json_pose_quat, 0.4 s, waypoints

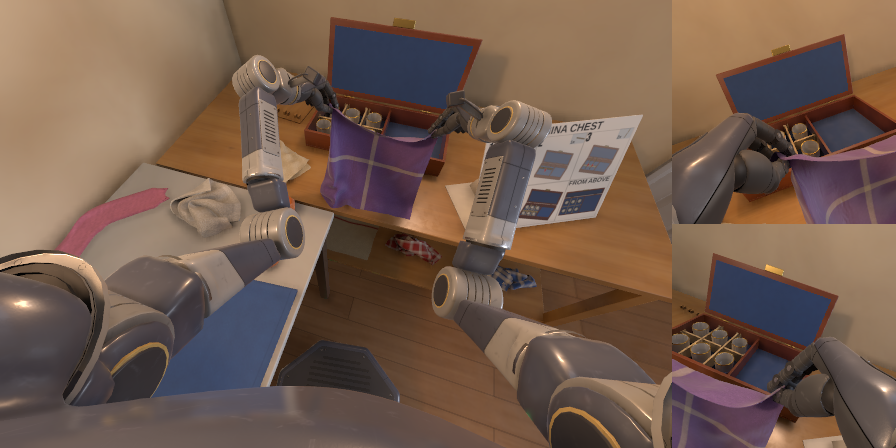R 669 -153 1036, 25 38 -89, 97 -13 22, 0, tips 15 43 125, 27 48 125, 7 50 126, -10 43 56, -22 42 51. L 703 120 1036, 14 -44 -89, -97 14 -22, 0, tips 15 -55 119, 26 -56 126, 4 -46 121, -10 -43 56, -22 -41 51. Base. Head 9 59. Camera 102 11 1477, 51 8 -86, 16 -99 0
{"right": {"position": [0.669, -0.153, 1.036], "rotation": [0.057, -0.718, -0.656, -0.226], "gripper": 0.000, "thumb": [0.015, 0.043, 0.125], "index": [0.027, 0.048, 0.125], "middle": [0.007, 0.050, 0.126], "ring": [-0.010, 0.043, 0.056], "little": [-0.022, 0.042, 0.051]}, "left": {"position": [0.703, 0.120, 1.036], "rotation": [0.091, 0.619, -0.748, 0.219], "gripper": 0.000, "thumb": [0.015, -0.055, 0.119], "index": [0.026, -0.056, 0.126], "middle": [0.004, -0.046, 0.121], "ring": [-0.010, -0.043, 0.056], "little": [-0.022, -0.041, 0.051]}, "base": [0.000, 0.000, 0.000], "head": [0.157, 1.024]}

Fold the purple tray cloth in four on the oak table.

{"right": {"position": [0.672, -0.154, 1.047], "rotation": [0.057, -0.714, -0.654, -0.243], "thumb": [0.018, 0.073, 0.110], "index": [0.019, 0.035, 0.119], "middle": [0.005, 0.035, 0.117], "little": [-0.021, 0.042, 0.051]}, "left": {"position": [0.706, 0.121, 1.047], "rotation": [0.104, 0.609, -0.748, 0.243], "thumb": [0.019, -0.069, 0.111], "index": [0.021, -0.041, 0.118], "middle": [0.005, -0.042, 0.118], "ring": [-0.011, -0.043, 0.056], "little": [-0.021, -0.041, 0.051]}}
